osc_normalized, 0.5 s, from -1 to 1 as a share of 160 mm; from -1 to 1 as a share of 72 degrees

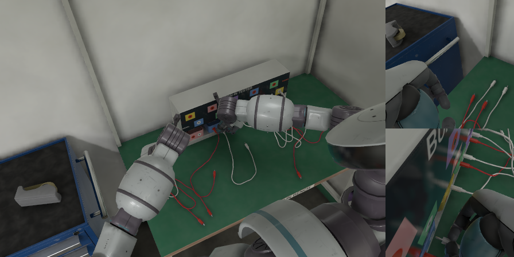R 790 -97 42, 31 38 -87, -3 -91 -41, 0, tips 25 46 133, 27 69 135, 9 56 78. L 636 250 214, 17 -29 -94, -49 -85 18, 7, tips 24 -39 133, 26 -78 136, 9 -54 93. Base. Camera -124 405 1190, 64 -25 -73, -43 -90 -8

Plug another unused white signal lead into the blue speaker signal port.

[0.050, -0.001, 0.016, 0.000, 0.000, 0.018, 1.00, 0.000, 0.000, 0.000, 0.000, 0.000, 0.000, 0.000, 0.000, 0.000, 0.000, 0.000, 0.000, 0.000, 0.000, 0.000, 0.88, 0.000, 0.000, 0.000, 0.000, 0.000, 0.000, 0.000, 0.000, 0.000, 0.000, 0.000, 0.000]
